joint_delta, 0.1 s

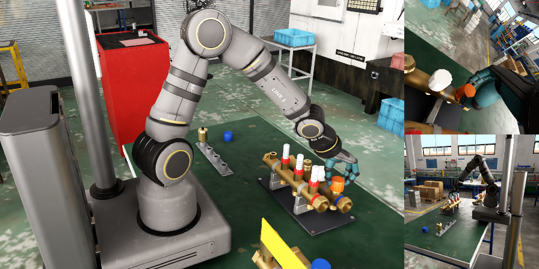R joints -18 19 -28 121 36 6 -24, 502 -59 102, 0 1 -100, 96 -27 -1, 27, tips 13 18 104, 20 57 106, 6 58 105. Torso joints 591. Base. Camera -75 -594 620, 32 83 -46, 93 -37 -4

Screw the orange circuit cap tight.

R231589241490429540782486t502523493i498485495m499486494 B500500500
